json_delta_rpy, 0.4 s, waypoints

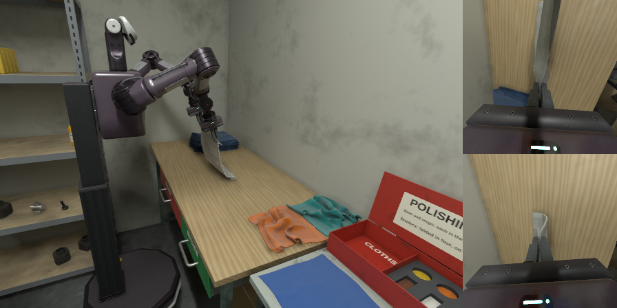R 494 -57 1068, 31 0 -95, -95 1 -31, 5. L 494 173 1105, 30 0 -95, -95 0 -30, 4. Base. Camera -4 -1195 1441, 43 83 -34, 89 -45 3

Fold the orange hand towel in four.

{"right": {"position": {"x": -34.6, "y": 0.3, "z": -33.8}, "rotation": {"roll": -0.1, "pitch": 4.6, "yaw": 0.0}, "grip": 0.00}, "left": {"position": {"x": -34.4, "y": 0.2, "z": -33.3}, "rotation": {"roll": 0.0, "pitch": 4.6, "yaw": 0.0}, "grip": 0.01}, "base": {"forward": 0.0, "left": -0.2, "turn_left": 0.0}}
